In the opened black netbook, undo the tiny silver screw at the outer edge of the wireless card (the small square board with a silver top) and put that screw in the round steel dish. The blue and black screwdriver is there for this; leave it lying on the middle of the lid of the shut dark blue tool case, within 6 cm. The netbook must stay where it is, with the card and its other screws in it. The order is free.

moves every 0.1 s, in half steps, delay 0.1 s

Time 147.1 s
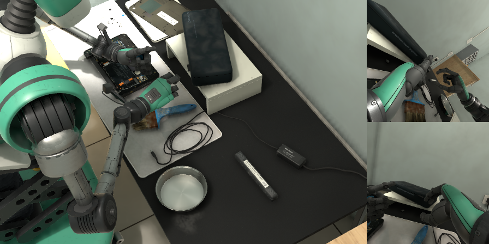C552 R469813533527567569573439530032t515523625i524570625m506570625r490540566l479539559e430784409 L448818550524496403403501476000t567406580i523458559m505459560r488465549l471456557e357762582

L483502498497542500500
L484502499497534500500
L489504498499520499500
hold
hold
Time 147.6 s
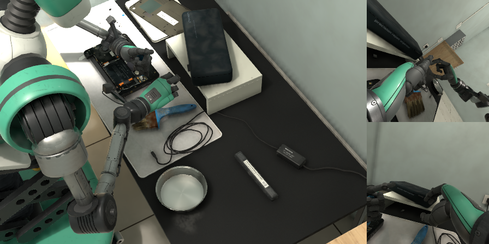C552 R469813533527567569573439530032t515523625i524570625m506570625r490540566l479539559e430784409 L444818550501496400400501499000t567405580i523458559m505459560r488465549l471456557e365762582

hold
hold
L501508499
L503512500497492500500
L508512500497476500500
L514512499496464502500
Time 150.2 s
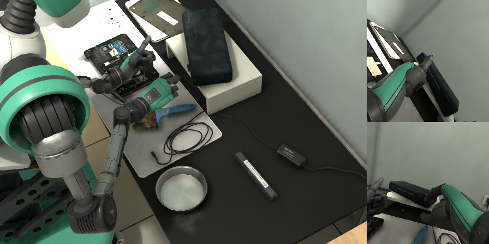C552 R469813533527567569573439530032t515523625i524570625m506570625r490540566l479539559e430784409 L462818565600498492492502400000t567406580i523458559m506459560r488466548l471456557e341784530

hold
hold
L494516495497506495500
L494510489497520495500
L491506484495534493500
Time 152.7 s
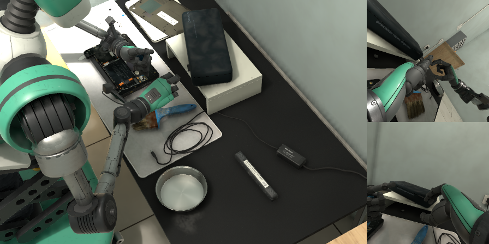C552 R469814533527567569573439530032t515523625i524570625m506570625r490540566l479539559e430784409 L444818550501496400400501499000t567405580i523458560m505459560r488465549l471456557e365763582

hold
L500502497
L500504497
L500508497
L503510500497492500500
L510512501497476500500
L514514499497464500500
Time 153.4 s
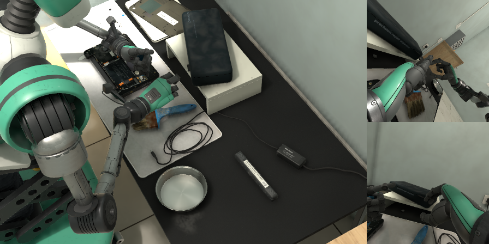C552 R469813533527567569573439530032t515523625i524570625m506570625r490540566l479539559e430784409 L444818550505496400400501495000t567405580i523458560m505459560r488465549l471456557e363763581

L516514501496460502500
L517514502496458502500
L514512505494458500500
L513512506493458499500
L515514508493458499500
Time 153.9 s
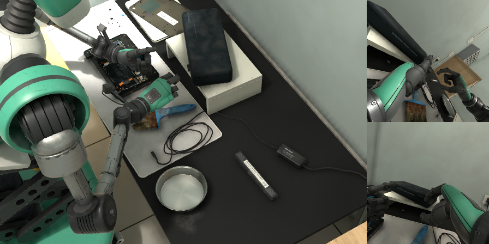C552 R469814533527567569573439530032t515523625i524570625m506570625r490540566l479539559e429784409 L450819551539498408408502461000t567405580i523458559m506459560r488465548l471456557e351764579

L516512512492456500500
L513514512492456500500
L513514512493456499500
L511514512494456497500
L509516511494456497500
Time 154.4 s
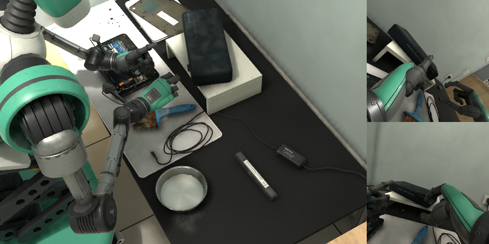C552 R469813533527567569573439530032t515523625i524570625m506570625r490540566l479539559e430784409 L456819554570498429429502430000t567405580i523458559m506459560r488466548l471456557e342769570

L508516512494456497500
L506516514494456497500
L504516517493456496500
L504516517493456496500
L504518517494456497500
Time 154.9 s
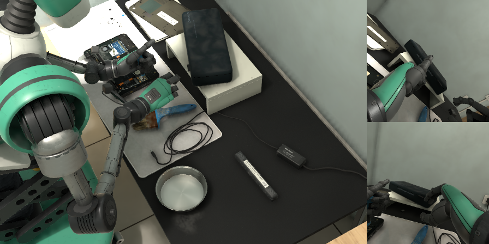C552 R469813533527567569573439530032t515523625i524570625m506570625r490540566l479539559e430784409 L460819559591498459459502409000t567406580i523458559m506459560r488465548l471456557e337779550

L502518518494456497500
L498516517494456495500
L498518514494464495500
L497518506496480496500
hold
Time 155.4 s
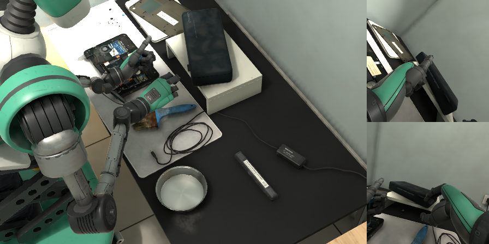C552 R469813533527567569573439530032t515523625i524570625m506570625r490540566l479539559e430784409 L462818564600498491491502400000t567406580i523458560m506459560r488465548l471456557e341784530

L496518502494496495500
hold
L494518500
L494514495497506495500
L492508491495520493500
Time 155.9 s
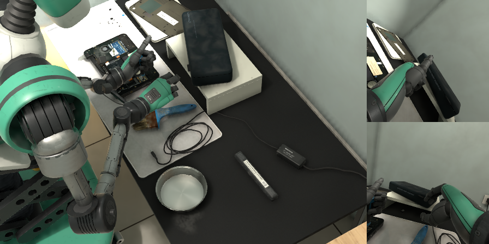C552 R469813533527567569573439530032t515523625i524570625m506570625r490540566l479539559e429784409 L462819565600499492492501400000t567406580i523458560m506459560r488465548l471456557e340784530

L491506484495534493500
L490506481497540495500
L489504482497540495500
L488504484496540496500
L488504484497540497500
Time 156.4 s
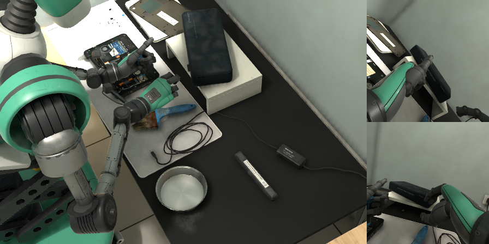C552 R469813533527567569573439530032t515523625i524570625m506570625r490540566l479539559e430784409 L460818559592497461461501408000t567405580i523458560m505459560r488465548l471456557e337777553

L488504484497540497500
L486502485497540497500
L487502488496540499500
L487504488497542500500
L485504487499542499500
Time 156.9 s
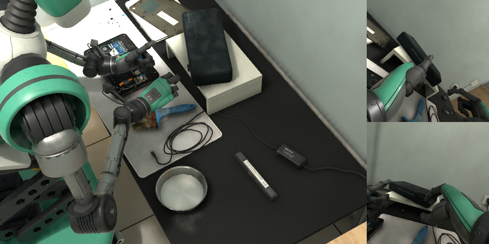C552 R469813533527567569573439530032t515523625i524570625m506570625r490540566l479539559e430784409 L456818555572496430430501428000t567405580i523458560m505459560r488465548l471456557e343768572

L482504487499542499500
L482504490497542500500
L483504492497542500500
L484504494497540500500
L480504493499542499500
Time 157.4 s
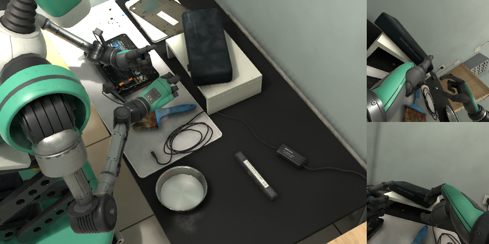C552 R469813533527567569573439530032t515523625i524570625m506570625r490540566l479539559e430784409 L451818551541496409409501459000t567405580i523458560m505459560r488465548l471456557e353763580

L481504494499542499500
L481502497497542500500
L481502497497542500500
L484504499497534500500
L493504499497518500500
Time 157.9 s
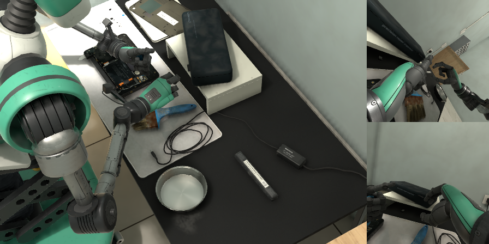C552 R469813533527567569573439530032t515523625i524570625m506570625r490540566l479539559e430784409 L445818550506496400400501494000t567405580i523458560m505459560r488465548l471456557e364763582

hold
hold
hold
L500506500
L499510499
L504512498497486500500
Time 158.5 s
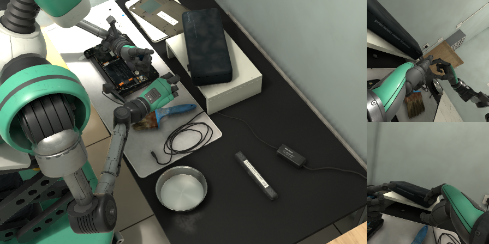C552 R469813533527567569573439530032t515523625i524570625m506570625r490540566l479539559e430784409 L444818550501496400400501499000t567405580i523458560m505459560r488465549l471456557e365763581

L513512498497470500500
L517512502496460502500
L516512503494458500500
L516514503494458500500
L514514505494458500500
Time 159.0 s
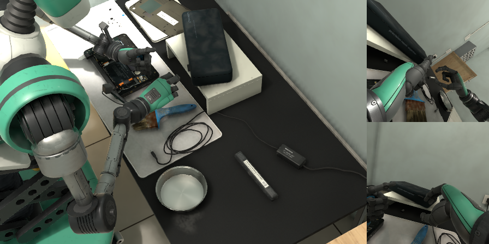C552 R469813533527567569573439530032t515523625i524570625m506570625r490540566l479539559e429784409 L450819551533497406406502467000t567405580i523458560m506459560r488465548l471456557e354763580

L515512508493458499500
L513514509493458499500
L515514511493456499500
L512514511493456499500
L511514512493456499500
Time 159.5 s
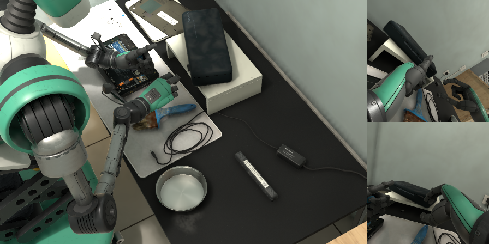C552 R469813533527567569573439530032t515523625i524570625m506570625r490540566l479539559e430784409 L455819553565498424424502435000t567406580i523458560m506459560r488465548l471457557e345767573

L512514513493456499500
L509516514494456497500
L508516515494456497500
L506516514494456497500
L504516517493456496500
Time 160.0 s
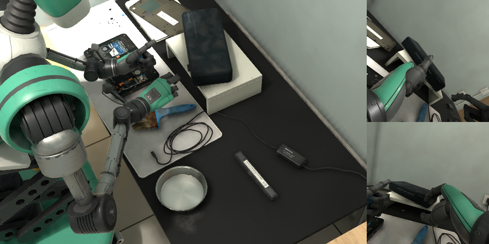C552 R469813533527567569573439530032t515523625i524570625m506570625r490540566l479539559e430784409 L460819558588498452452502412000t567406580i523458560m506459560r488465548l471456557e338776556

L502518518493456496500
L502518518493456496500
L499518516496456496500
L499518516496458496500
L496518510494472495500
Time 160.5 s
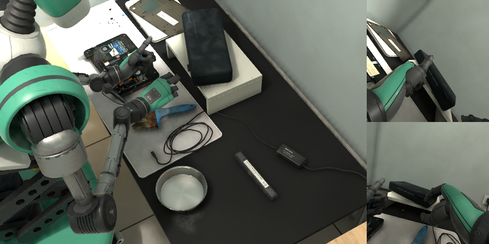C552 R469813533527567569573439530032t515523625i524570625m506570625r490540566l479539559e429784409 L462819564599498487487502401000t567406580i523458560m506459560r488465548l471456557e340784532

hold
hold
hold
L494512492497512495500
L492508485497528495500
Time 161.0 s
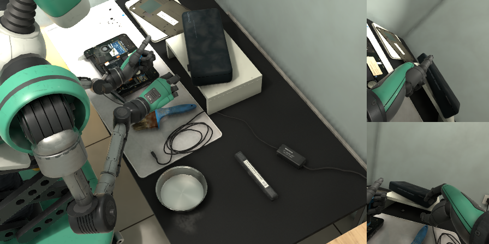C552 R469813533527567569573439530032t515523625i524570625m506570625r490540566l479539559e429784409 L462818564599498488488502401000t567406580i523458560m506459560r488465548l471456557e340784531

L491504484495538493500
L491504484494540495500
L491504484496540496500
L488504484497540497500
L488504484497540497500
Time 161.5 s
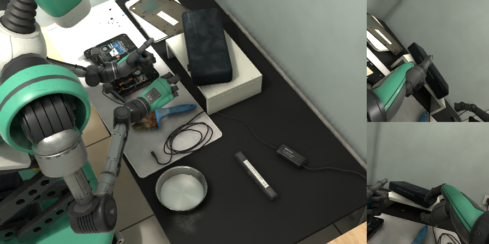C552 R469813533527567569573439530032t515523625i524570625m506570625r490540566l479539559e430784409 L459818558589497454454501411000t567405580i523458560m505459560r488465548l471456557e337776555

L486504485497540497500
L486504485499540499500
L488504487497540500500
L484502488496542499500
L482502490496542499500
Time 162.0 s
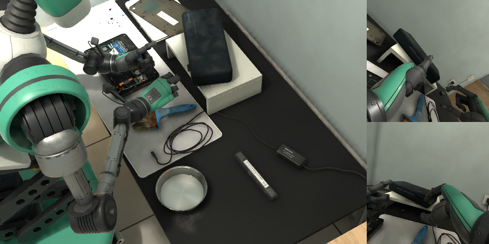C552 R469813533527567569573439530032t515523625i524570625m506570625r490540566l479539559e430784409 L455818554566496425425501434000t567405580i523458560m505459560r488465548l471456557e344767573

L484504488499542499500
L482504490499542499500
L483502492497542500500
L481504494497542500500
L481504494499542499500
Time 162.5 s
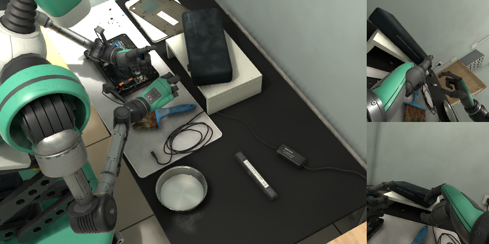C552 R469813533527567569573439530032t515523625i524570625m506570625r490540566l479539559e430784409 L449818551534496406406501466000t567405580i523458560m505459560r488465548l471456557e354763580

L483504495499540499500
L483502498497540500500
L483502498497540500500
L487502499497528500500
hold
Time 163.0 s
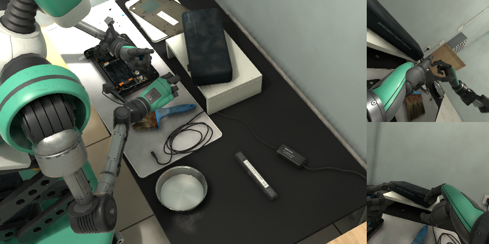C552 R469814533527567569573439530032t515523625i524570625m506570625r490540566l479539559e429784409 L444818550502495400400501498000t567405580i523458560m505459560r488465548l471456557e364763581

hold
L501502499
hold
L501506499
L501510499
hold
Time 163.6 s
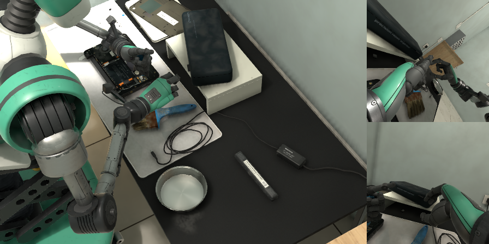C552 R469813533527567569573439530032t515523625i524570625m506570625r490540566l479539559e430784409 L444818550501496400400501499000t567405580i523458560m505459560r488465548l471456557e365763581

L499512499
L504512498497486500500
L510512501494472500500
L513512501494464500500
L514512502494462500500
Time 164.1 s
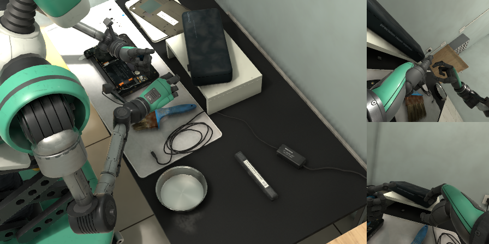C552 R469813533527567569573439530032t515523625i524570625m506570625r490540566l479539559e429784409 L447819550517497401401502483000t567405580i523458560m506459560r488465548l471456557e359763581

L516512503494460500500
L516512506492460500500
L515512508492460500500
L512514508493460499500
L512514508493460499500
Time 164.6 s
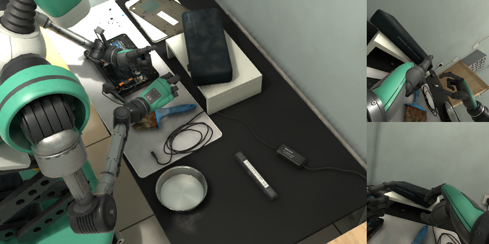C552 R469813533527567569573439530032t515523625i524570625m506570625r490540566l479539559e430784409 L452819552549497413413502451000t567405580i523458560m506459560r488465548l471457557e349765578

L512514508493460499500
L512514511493460499500
L511514512493458499500
L509516511494458497500
L506516511494460497500
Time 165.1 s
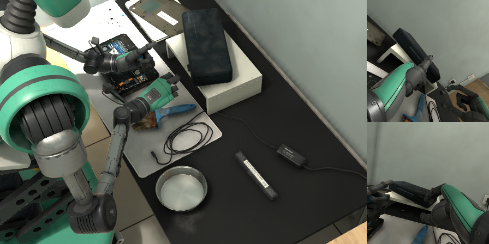C552 R469813533527567569573439530032t515523625i524570625m506570625r490540566l479539559e430784409 L457819555576498435435502424000t567406580i523458560m506459560r488465548l471457557e341771567

L505516512494460497500
L505516515493458496500
L505516515493458496500
L504518514494460497500
L502518515494460497500
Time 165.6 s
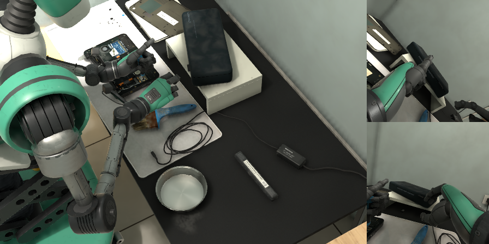C552 R469813533527567569573439530032t515523625i524570625m506570625r490540566l479539559e429784409 L461819560593498464464502407000t567406580i523458560m506459560r488465548l471457557e337780547

L501518517493458496500
L498518517494458495500
L498518514496460496500
L496518510496472496500
hold
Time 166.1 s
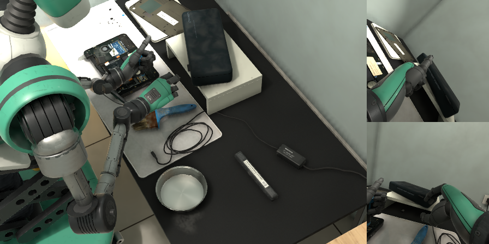C552 R469813533527567569573439530032t515523625i524570625m506570625r490540566l479539559e429784409 L462819565600499495495502400000t567406580i523458560m506459560r488465548l471456557e342785526

L494518500
hold
L493516499495500493500
L493512493495512493500
L492508485497528495500
L492506482497538495500
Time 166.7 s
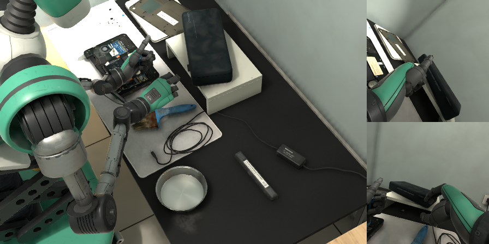C552 R469813533527567569573439530032t515523625i524570625m506570625r490540566l479539559e429784409 L462818564599498489489502401000t567406580i523458560m506459560r488465548l471456557e339784532

L492506482496540496500
L491504484496540496500
L489502485496540496500
L488504484497540497500
L488504484497540497500
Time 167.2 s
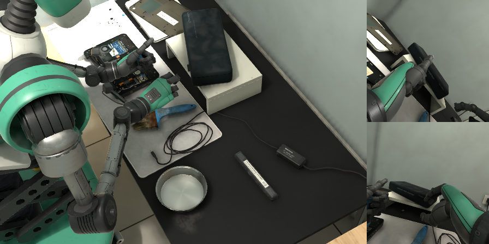C552 R469813533527567569573439530032t515523625i524570625m506570625r490540566l479539559e430784409 L459818558589497454454501411000t567405580i523458560m505459560r488465548l471456557e337776557

L488504484499540499500
L486504485497542500500
L484504488496542499500
L482504490496542499500
L485504489497542500500
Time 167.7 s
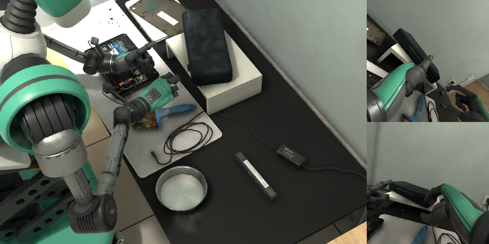C552 R469813533527567569573439530032t515523625i524570625m506570625r490540566l479539559e430784409 L455818554566496425425501434000t567405580i523458560m505459560r488465548l471456557e345767574

L485504489497542500500
L482504490499540499500
L483504492499540499500
L483504495497542500500
L483504495497542500500
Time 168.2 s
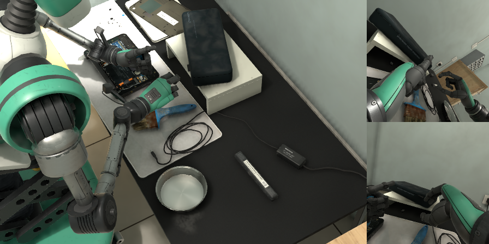C552 R469813533527567569573439530032t515523625i524570625m506570625r490540566l479539559e429784409 L450818551535496406406501465000t567405580i523458560m505459560r488465548l471456557e355763581

L480502498496542499500
L480502498496542499500
L481504497499542499500
L480504498499542499500
L482502502497542500500
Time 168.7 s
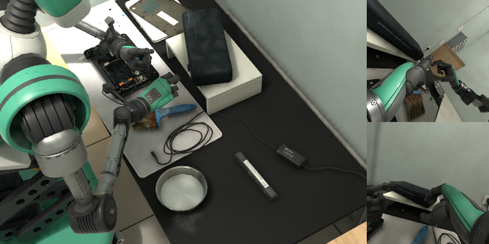C552 R469813533527567569573439530032t515523625i524570625m506570625r490540566l479539559e430784409 L443818550498496400400501502000t567405580i523458560m505459560r488465548l471456557e367763581

L485502502497540500500
L489502501497528500500
L494502500
hold
hold
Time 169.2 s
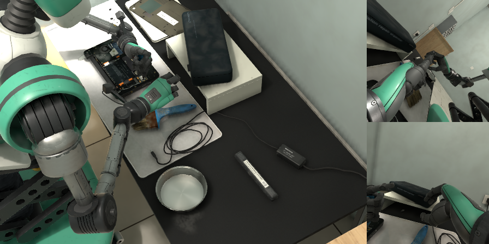C552 R469814533527567569573439530032t515523625i524570625m506570625r490540566l479539559e429784409 L439818551475495403403501524000t567405580i523458560m505459560r488465548l471456557e376764579

hold
L501506499
L501508499
L500510497
L499512499
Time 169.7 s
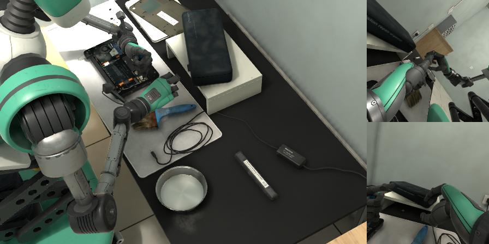C552 R469813533527567569573439530032t515523625i524570625m506570625r490540566l479539559e430784409 L440818551475496403403501525000t567405580i523458560m505459560r488465548l471456557e377764579

L504512496497486500500
L512510495496470502500
L517510496495460503500
L517510499493458502500
L515512498494458500500
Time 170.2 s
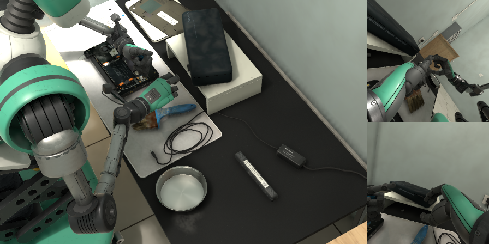C552 R469814533527567569573439530032t515523625i524570625m506570625r490540566l479539559e429784409 L443819550496497400400501504000t567405580i523458560m506459560r488465548l471457557e366763581

L516512501494458500500
L517510502493458502500
L519512503493456502500
L517514505494456500500
L515512508493456499500
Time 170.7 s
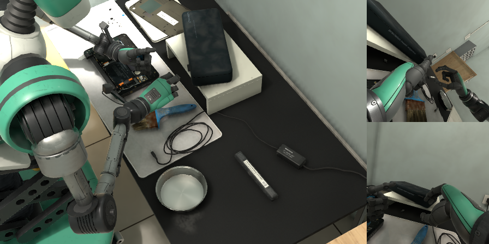C552 R469813533527567569573439530032t515523625i524570625m506570625r490540566l479539559e430784409 L450819551532498405405501467000t567405580i523458560m506459560r488465548l471457557e353764580

L512514508493458499500
L513514509493458499500
L513514509493456499500
L512516511493456499500
L512516513493456499500
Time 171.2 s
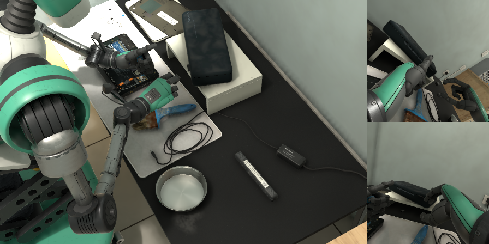C552 R469813533527567569573439530032t515523625i524570625m506570625r490540566l479539559e429784409 L455819553564498423424502436000t567405580i523458560m506459560r488465548l471457557e343768572

L512516513493456499500
L506514514493456496500
L505516515493456496500
L504516517493456496500
L505518515494456497500
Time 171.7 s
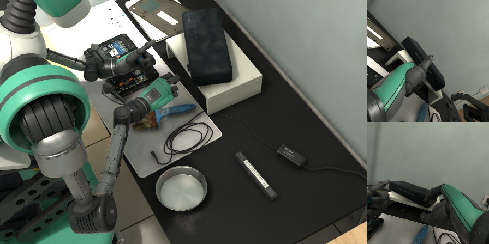C552 R469813533527567569573439530032t515523625i524570625m506570625r490540566l479539559e429784409 L460819558588498452452502412000t567405580i523458560m506459560r488465548l471457557e337777553

L504518517494456497500
L501518517493456496500
L498518517494456495500
L499520516496458496500
L496520510496470496500
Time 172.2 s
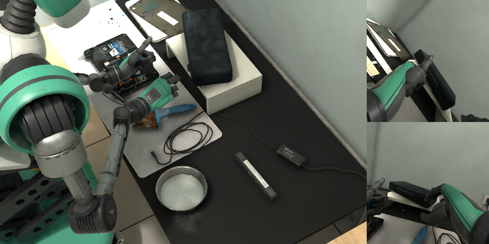C552 R469813533527567569573439530032t515523625i524570625m506570625r490540566l479539559e429784409 L462818564599498487487502401000t567406580i523458560m506459560r488465548l471457557e341784528

hold
hold
L493518499495500493500
L493512493495512493500
L492508488495528493500
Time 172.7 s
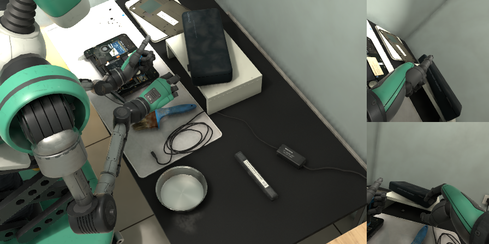C552 R469813533527567569573439530032t515523625i524570625m506570625r490540566l479539559e429784409 L462818565600499494494502400000t567406580i523458560m506459560r488465548l471456557e341784526

L491506484495538493500
L492506482496540496500
L491504484496540496500
L491504484497540497500
L488504484497540497500
